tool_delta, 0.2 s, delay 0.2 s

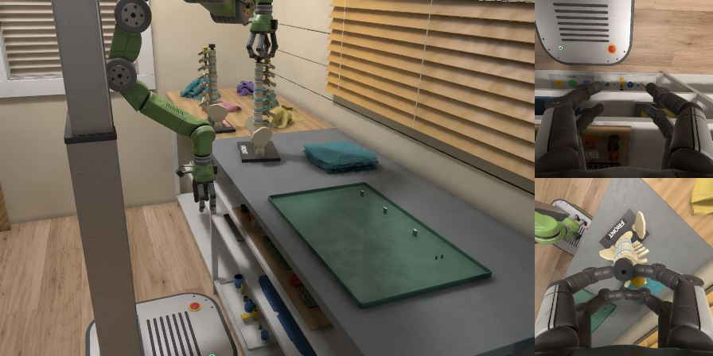R -12 224 1586, 0 100 0, 55 0 84, 21, tips 17 -18 131, 18 19 131, -18 5 129, -18 -5 129. L -208 686 1404, 0 100 0, -35 0 94, 59, tips 18 38 146, 18 -38 147, -18 -38 147, -18 38 147. Base. Camera 1320, 1 39 92, 100 -2 0

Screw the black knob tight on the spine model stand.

R500496501500499529485t502520487i501471481m500475479r500525479 L500500500500500500501t500500500i500499500m500500500r500500500 B500500500
